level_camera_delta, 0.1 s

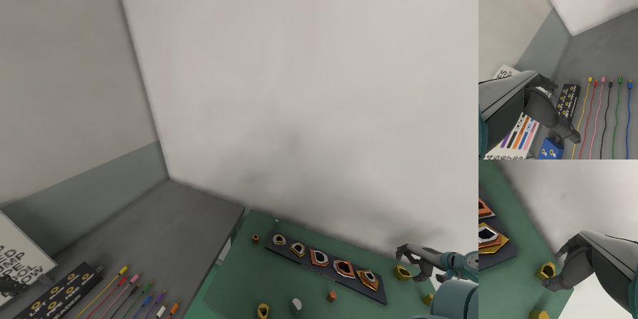R 605 621 305, 0 100 1, 5 -1 100, 37, tips 15 10 125, 15 82 126, 6 44 74. L -471 433 113, 0 100 0, 42 0 -91, 96, tips 15 12 123, 21 -106 124, 4 -106 125. Base. Head -25 30. Camera 690, 0 50 87, 100 0 0

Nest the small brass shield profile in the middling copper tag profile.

R514502501499501499495t500504500i500495500m500500500 L500500500 B500500500 E501501
